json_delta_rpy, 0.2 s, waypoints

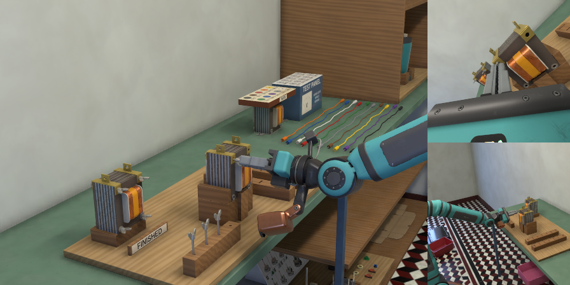R 712 181 183, 99 16 -1, 13 -81 -57, 2. Base. Camera -61 1214 653, 61 -73 -31, -77 -64 -3

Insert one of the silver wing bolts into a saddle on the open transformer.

{"arm": {"position": {"x": 6.4, "y": 0.7, "z": -0.3}, "grip": 0.00}, "base": {"forward": 0.0, "left": -0.1, "turn_left": 0.0}}
